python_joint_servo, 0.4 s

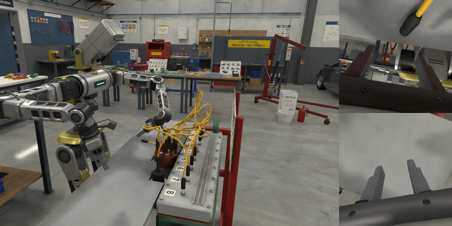R joints 96 95 -98 104 -82 71 154, 391 -452 177, 28 19 -94, 56 -83 0, 40. L joints 83 27 -118 88 123 -93 44, 288 157 56, -75 13 -64, -17 -99 0, 70. Torso joints 469. Base. Camera 830 -1159 610, -26 92 -28, 96 27 2
right.servo_j([1.678, 1.654, -1.703, 1.821, -1.434, 1.234, 2.684])
right.gripper.move(0.040)
left.servo_j([1.457, 0.472, -2.066, 1.540, 2.144, -1.616, 0.771])
left.gripper.move(0.070)
torso.move(0.469)
base.move(0.000, 0.000, 0.000)

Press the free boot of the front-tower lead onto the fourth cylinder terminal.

right.servo_j([1.679, 1.655, -1.703, 1.823, -1.435, 1.235, 2.685])
left.servo_j([1.398, 0.356, -2.065, 1.372, 2.102, -1.661, 0.667])
left.gripper.move(0.029)
